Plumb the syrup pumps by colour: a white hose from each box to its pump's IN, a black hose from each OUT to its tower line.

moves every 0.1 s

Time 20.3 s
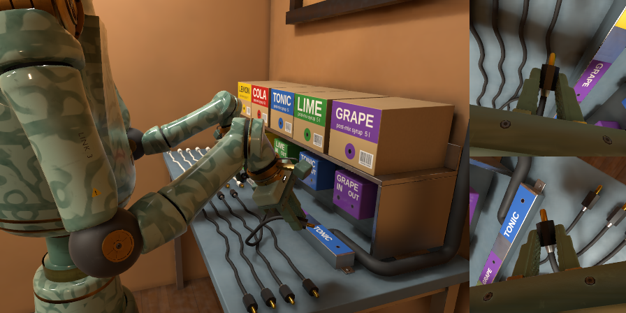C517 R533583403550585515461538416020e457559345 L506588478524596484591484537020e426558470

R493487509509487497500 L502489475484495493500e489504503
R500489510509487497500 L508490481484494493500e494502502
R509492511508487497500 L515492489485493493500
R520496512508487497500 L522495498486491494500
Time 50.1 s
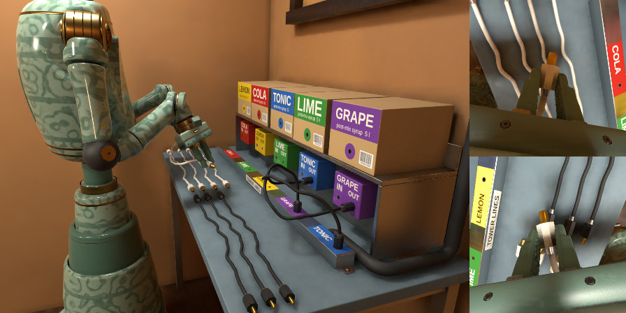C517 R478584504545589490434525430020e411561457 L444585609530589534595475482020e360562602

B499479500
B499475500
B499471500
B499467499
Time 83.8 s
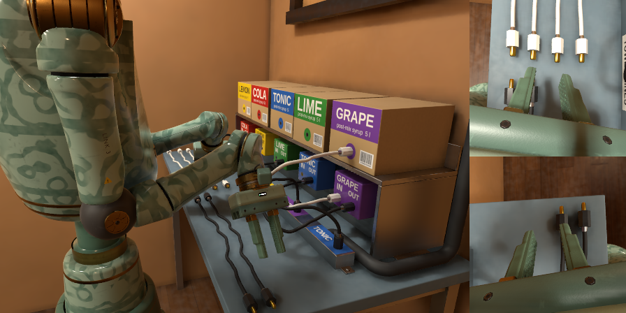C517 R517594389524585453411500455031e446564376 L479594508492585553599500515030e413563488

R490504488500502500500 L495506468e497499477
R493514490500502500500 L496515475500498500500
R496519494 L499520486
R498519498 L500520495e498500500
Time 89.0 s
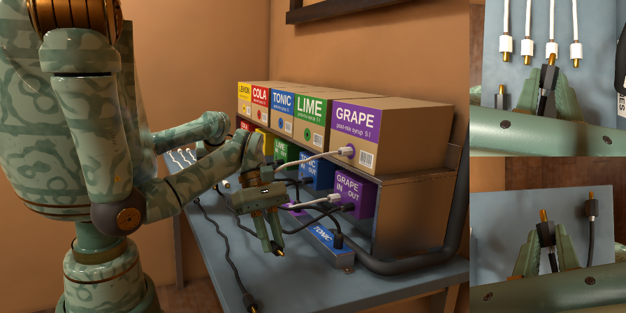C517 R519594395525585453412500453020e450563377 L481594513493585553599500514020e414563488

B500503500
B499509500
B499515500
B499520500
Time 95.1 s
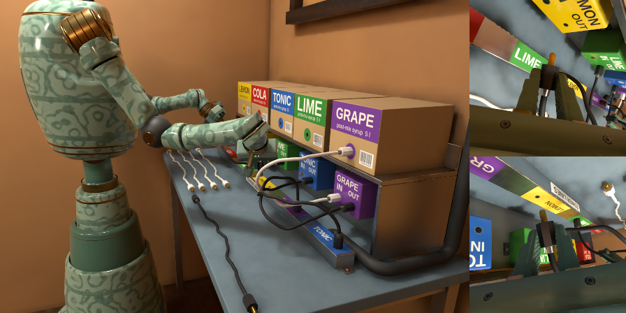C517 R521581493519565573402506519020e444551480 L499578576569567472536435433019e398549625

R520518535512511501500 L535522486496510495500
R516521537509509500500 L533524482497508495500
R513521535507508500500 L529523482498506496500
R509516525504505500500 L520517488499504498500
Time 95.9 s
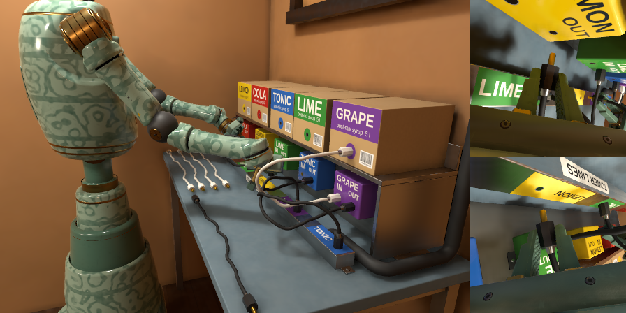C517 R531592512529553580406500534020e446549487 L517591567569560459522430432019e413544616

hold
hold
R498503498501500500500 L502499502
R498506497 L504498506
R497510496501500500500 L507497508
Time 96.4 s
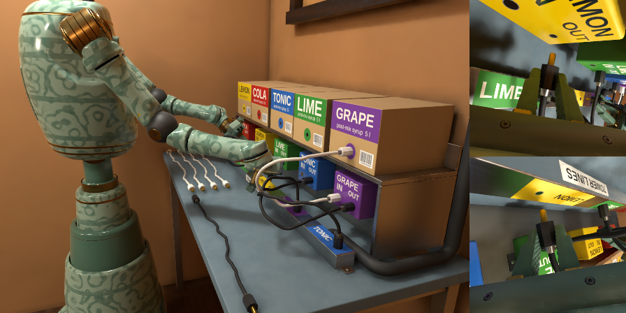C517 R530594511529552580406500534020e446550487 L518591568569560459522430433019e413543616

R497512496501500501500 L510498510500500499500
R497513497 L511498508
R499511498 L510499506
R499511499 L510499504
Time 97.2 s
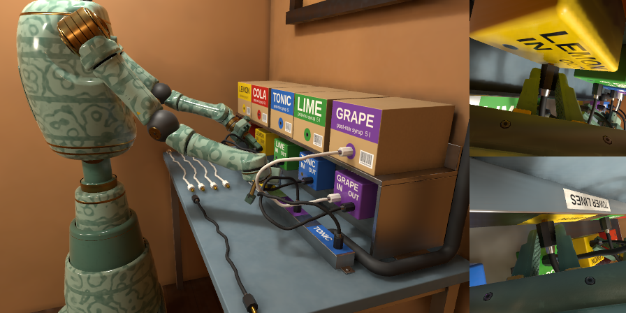C517 R529602510530551581406500535020e449548482 L525591573569560459521429433019e421537612

R500519502 L517501503
R500517502 L517501504
R499516502 L515501504
R499509501 L509500502500498499500
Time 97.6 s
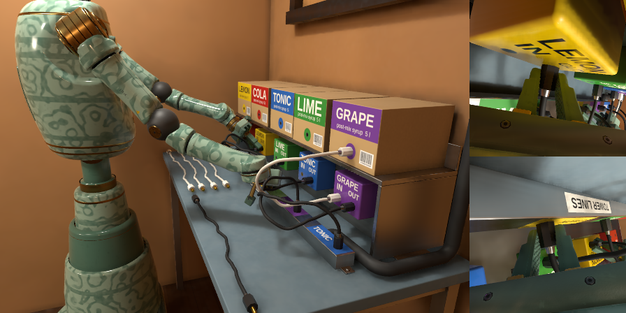C517 R529602510530550581406500535020e450547482 L525591573568560459521430432019e422537611

R499503500499499502500 L502499501500499499500
R499501499 L501499501
R499501499
hold
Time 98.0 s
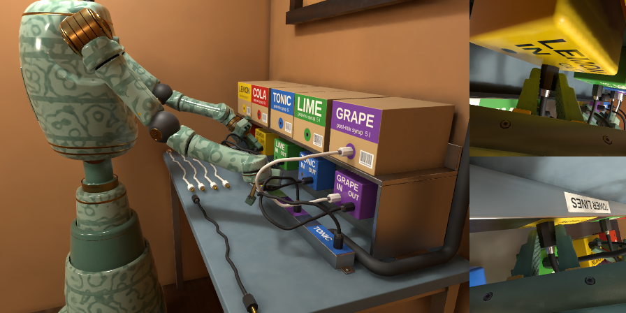C517 R529602510529551581406499534020e448549483 L525590573568560458521429433019e420538614

hold
R500503500 L504499501
R500506500499500501500 L507500502
R500509501498500501500 L510500502
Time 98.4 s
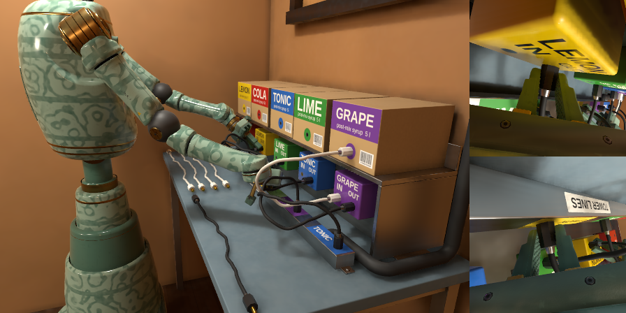C517 R529602510529551581406500534020e449548482 L525590573568560458521429432019e421537613

R500512501 L512500503501498498500
R500514502498500502500 L515501504
R499516502 L517501504
R499517502
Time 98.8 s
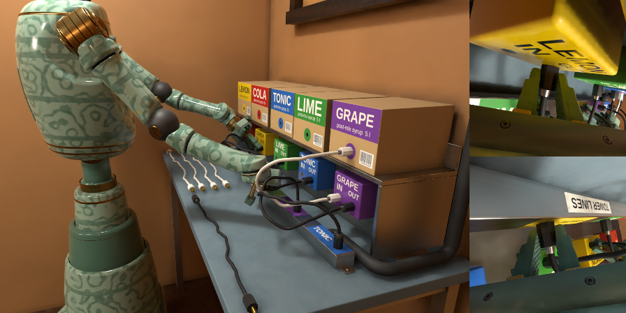C517 R529602510530551581406500535020e450547482 L525590573568561458521430432019e422536611

R499516502 L516501504
R499509501 L509500502500498498500
R499503500499499502500 L503499501e495503510
R499501499 L502499501
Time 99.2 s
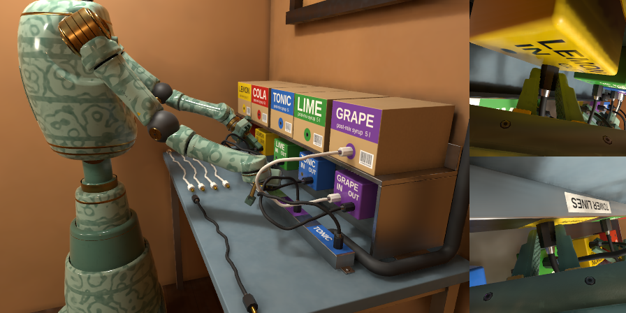C517 R529602510530551581406500534020e448549483 L525590573568560459521429432019e420537614

L502499501500499499500
hold
hold
R499501499499500501511 L502499501500499499511
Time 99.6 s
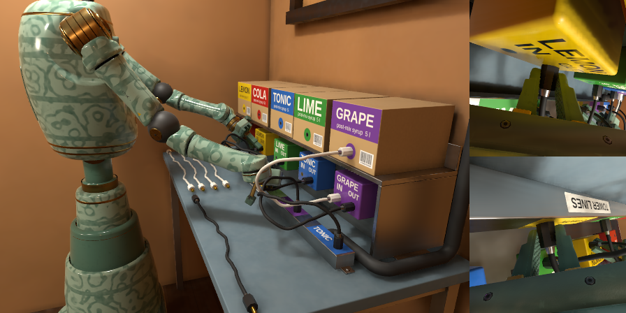C517 R529602510529551581406500534020e448549483 L525590573568560459521429433019e420537614

hold
hold
R500500501
hold
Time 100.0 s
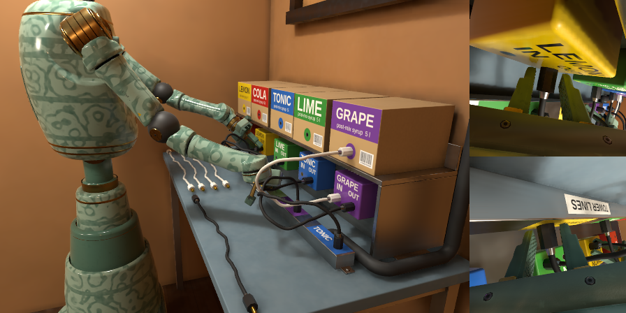C517 R529603510529552581406499534031e448549483 L525590573569560459521429433030e420537614

hold
R500499499e497503492
Re495504486
R499500499e495503485
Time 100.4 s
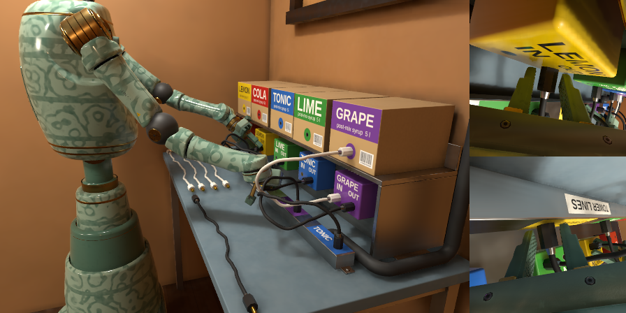C517 R529603510529552580406499534031e447550480 L525590573569560459521429433030e420537614

R498498495e494503486 L496497502
R495494489e492505487 L492492506
R491487481497497499500 L483486511501498502500
R489480473494493498500 L474480514502496503500
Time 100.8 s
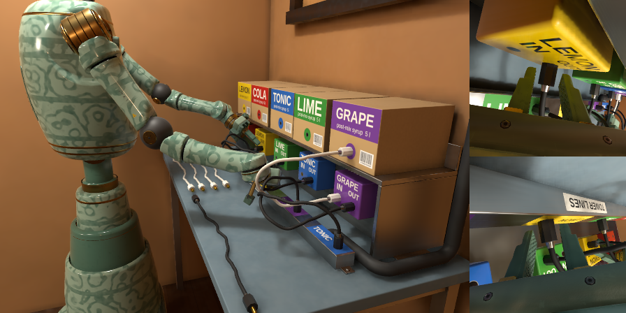C517 R527600505528553580406500533031e443552474 L522587575569561460523430433030e416539620

R487475470491490497500 L467479514503494503500
R487472469489488497500 L464478513504492504500
R487475473488487496500 L465482510505492505500
R486480477487487496500 L467487507505491505500
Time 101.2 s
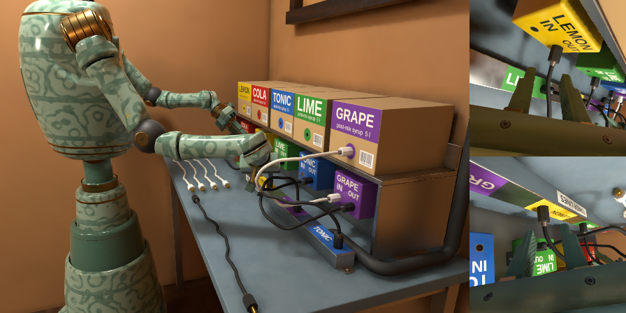C517 R522589493518564574402509516031e441552466 L507578581569567471534436432030e405543630

R484488483486487495500 L470492502505491506500
R483496487486488495500 L472497498505491506500
R483500491487488495500 L473500495505491506500
R483501492486488495500 L473501494505490506500
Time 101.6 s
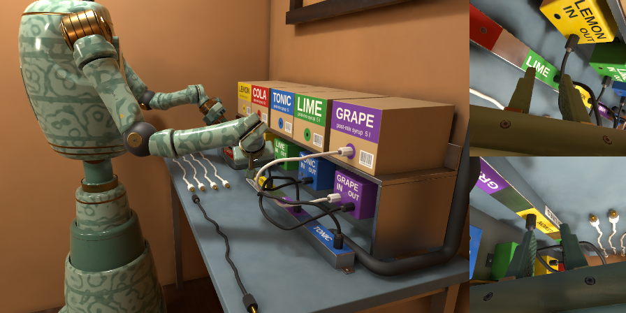C517 R515586487511578562402518496031e437553460 L495576581566574485548444433030e399547629

R483502492486488494500e489504495 L474501493505490506500
R483502492486488494500e488505496 L474501493505491506500
R483501492487488495500e488504494 L474501493505491506500
R483501492486488495500 L473501494505491506500
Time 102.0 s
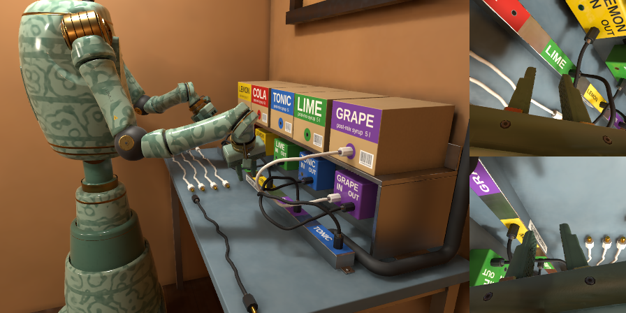C517 R508587484509587548406523477031e432555458 L485577579561579498560452436030e396552622

R484501493486489494500 L473502497505490506500
R483501496486490494500 L473502502505490506500e490510482
R483500502485491495500 L474503512506490506500e488508487
R483499508484493495500 L474505523506489507500e485508491
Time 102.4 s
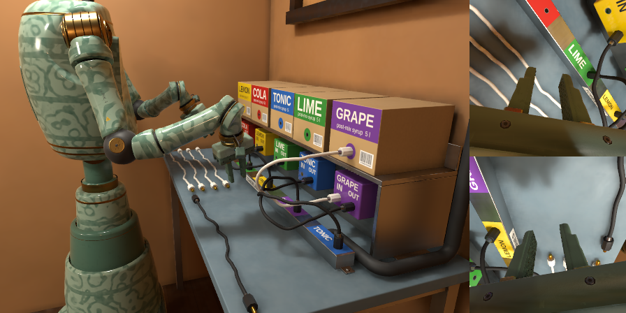C517 R500588482512595528414524455031e426556455 L472577580553584514574463444030e391556616

R483499512483494494500 L474506530506488508500e482508494
R483498514482495494500 L473506534506488508500e481507496
R484498514483495494500 L474506535506489508500
R484498514483495494500 L474506536507489507500
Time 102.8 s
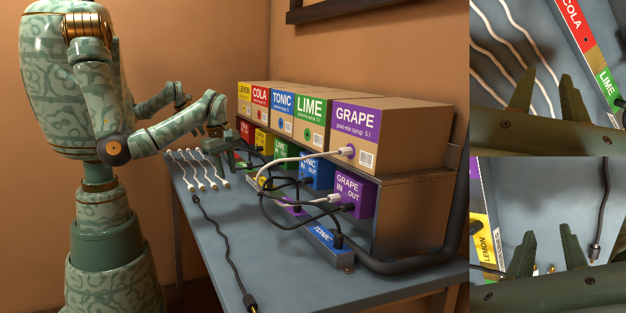C517 R493587487520598504420518443031e420558458 L461580594540587529586476455030e383559614

R483497515483495494500 L473506536507488507500
R483497515483495494500e488507518 L473506535507488508500e482504495
R483497515483495494500 L474506535506488508500e483504492
R484496515483495494500 L474506535506489508500e482505487
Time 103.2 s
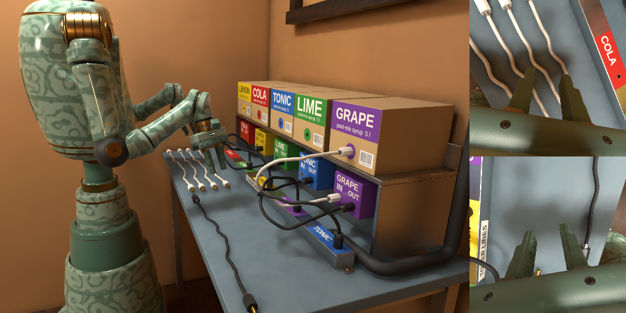C517 R486586494529594481426510434031e416561464 L450582610524587543594489469030e374561612

R484499517484497495500 L476506536506488507500e485505486
R484502522486499496500 L482506535505488506500e491503489
R486508530490503497500e497503528 L492509537504487505500
R488515539495508498500e500502536 L503511538502487503500
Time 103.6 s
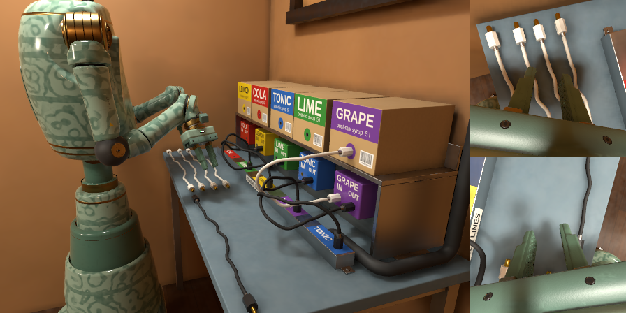C517 R479587503536586463427501432031e413563473 L442585625508585552599499486030e371562608

R489521545498512499500e500501544 L510512539501486501500
R489523547500513500500e500497546 L513512538500486500500
R495521544501512500500e507494542 L513513535500487499500
R503519541501510500500e521490533 L513515531500488499500
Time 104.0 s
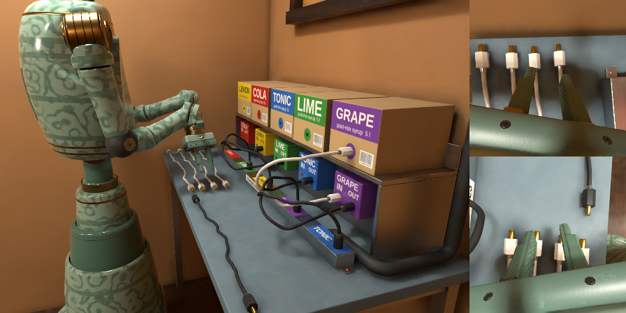C517 R475596523528585455415500447031e414562493 L447591642496585553600500507030e379560615

R517516532501509500500e532487527 L513519522500491500500
R532511523501507500500e535484526 L513523513500493500500
R534507515501504500500e529484522 L510521506500496499500
R527504510501502500500e523486515 L507515503500498499500
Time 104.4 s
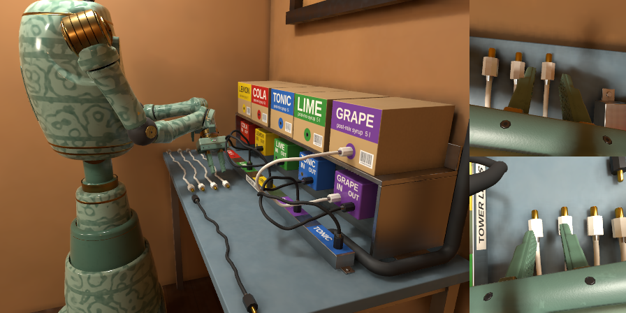C517 R486601534524584452410500456031e427555504 L453600649490585552598500519030e386557620

R515502505 L503508501500499500500
R507500500
R502499499501500500500
hold
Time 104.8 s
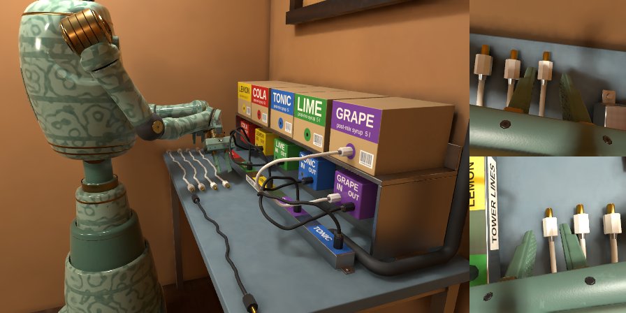C517 R490602536523585452410500457031e431553506 L454602649489585552598500520030e387556620

R500500500
R501503498 L499504500
R501508496 L499509502500501499500
R502514495 L498514504
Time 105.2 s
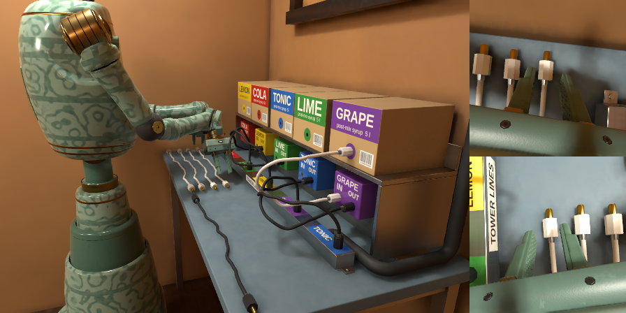C517 R490603535523585452410500457031e432553505 L454604649490585552598500519030e387556621

R502518495500499500500 L498518505500502500500
R502518495 L498518505
R501516495 L499515503
R500511497 L499510502
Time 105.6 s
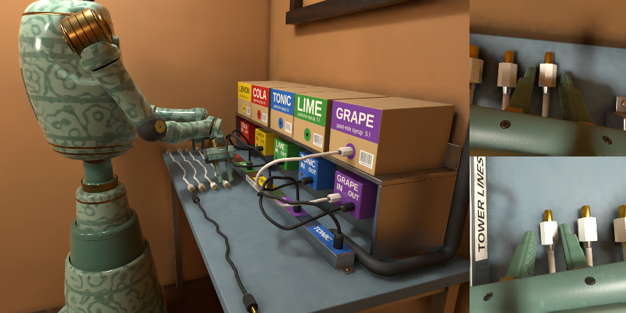C517 R491611533524585452410500456031e434553503 L453612651491585552598500517030e386555623

R500507498 L499506501
R500503499 L499503501
L500501500
R500500500
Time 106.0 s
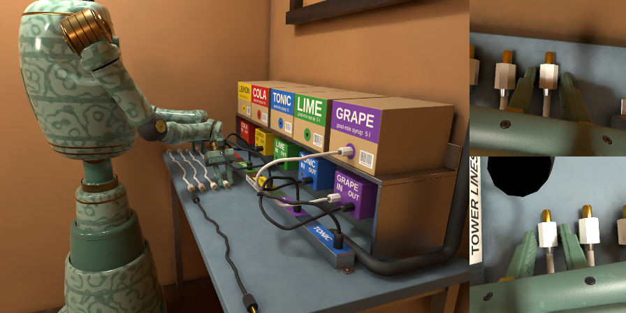C517 R491613533524585452410500456031e434553503 L453614652491585552598500517030e386555623

R500500500501500500469 L500500499499500500469
hold
hold
hold
hold
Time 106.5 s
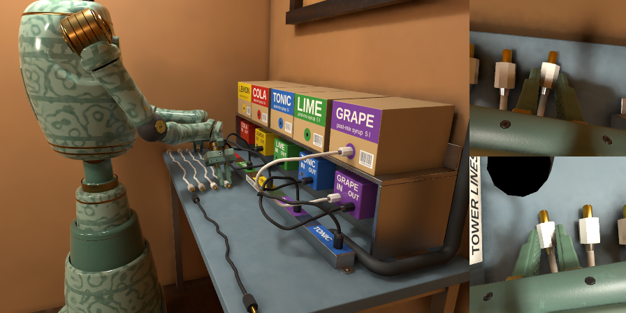C517 R491613533524585453410500456020e434553503 L453614652491585552598500517020e386555623

R498495500500499500500 L500495500500501500500
R496487501500498500500 L500487499
R488481500500497500500 L500477496501503500500
R476477498499495500500 L500469493501505500500e493502500
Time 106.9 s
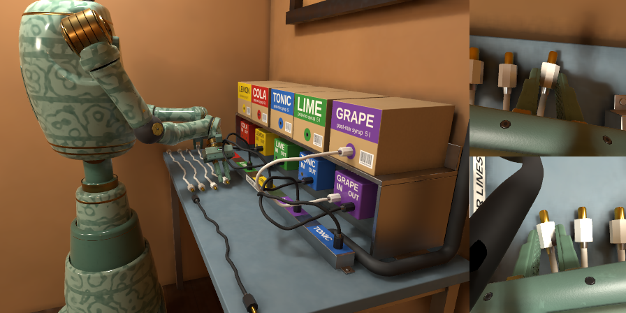C517 R489608533525585454412501453020e430555501 L453608651492585552599500515020e385556623

R469478490499495500500 L498469488500505500500
R467482481499497500500 L493474481500504500500
R476486469 L487482470
R488487458499501500500 L481488459501499501500
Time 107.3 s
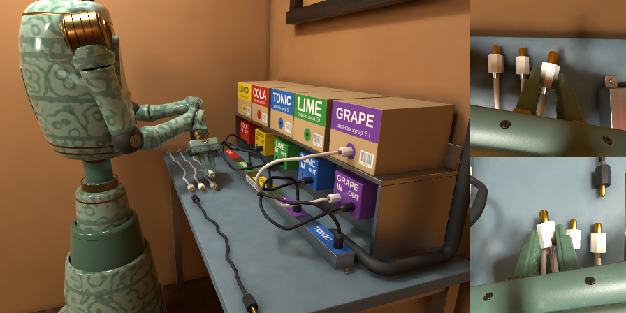C517 R478601527527585456414501449020e415561495 L451598645496585552600499509020e380559618

R496487452499503500500e476506482 L477492453501498501500
R499488451499504500500e476504488 L476494452500497501500e483511445
R499489460499503500500 L479496460500497500500e485507445
R500492471499502500500 L485498471e489503459
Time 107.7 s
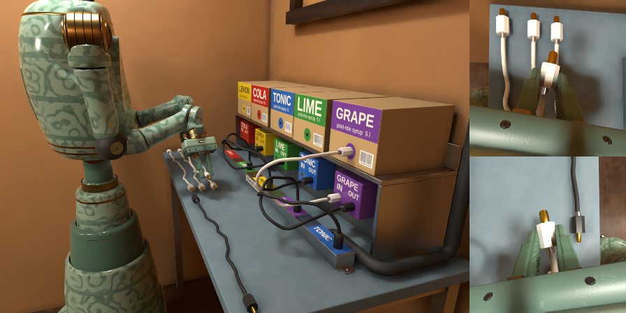C517 R476596507526585454412501452020e406563487 L441595625494585552599500512020e373563597

R501496483 L492499484500499501500e495501477
R500499494 L497500494500499501500
R500499499
hold
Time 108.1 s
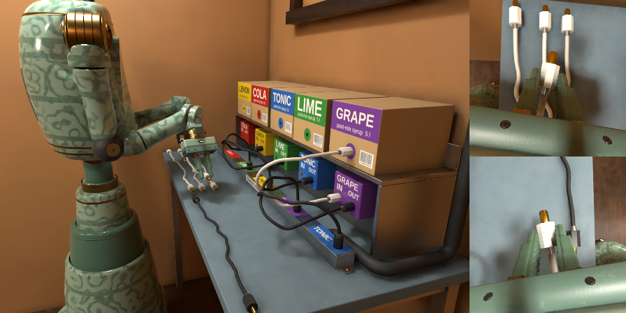C517 R476594501525585453412500453020e405563485 L438594620493585553599500514020e372563591

hold
hold
hold
L500499500e500500509
Le500500514
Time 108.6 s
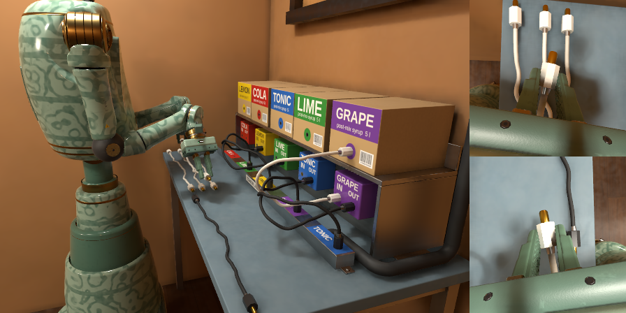C517 R476594501525585453412500453020e405563485 L438594620493585553599500513020e372563592

hold
hold
hold
B500499500
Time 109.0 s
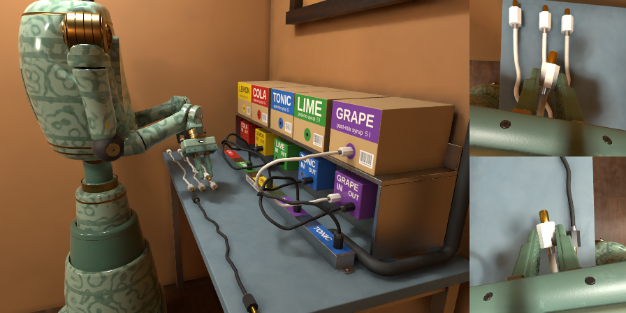C517 R476594501525585453412500453020e405563485 L438594620493585553599500513020e372563594

B500496500
B501490500
B501483500
B501477500
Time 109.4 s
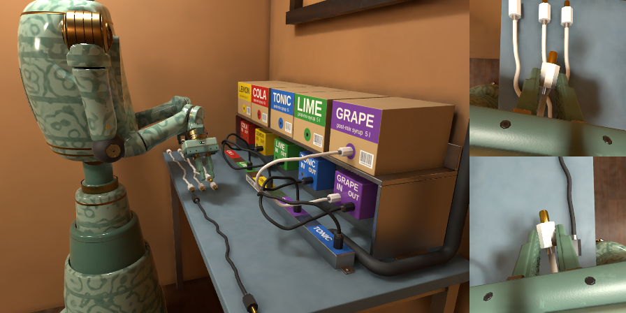C517 R478594496525585453412500453020e407563481 L440594615493585552599500513020e373563590

B502471500
B502466500
B502462500
B502457500
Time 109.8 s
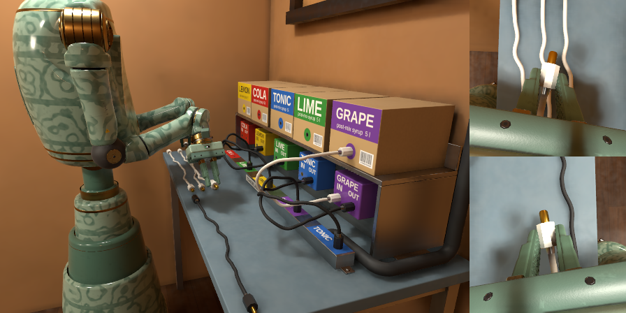C517 R484594482525585453412500453020e412563468 L446594600493585552599500513020e378563577

B503452500
B503449500
B503447500
B503443500
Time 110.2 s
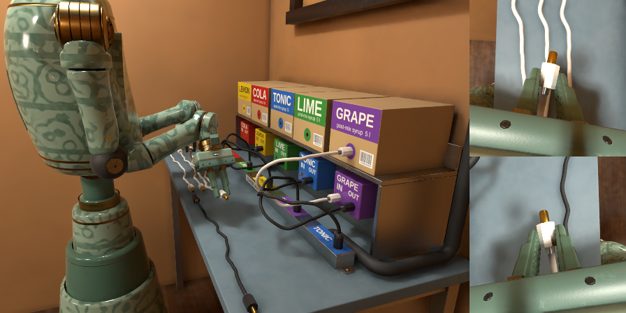C517 R492594461525585453412500453020e420563447 L454594579493585553599500513020e386563556

B503442500
B504441500
B504442500
B503442500
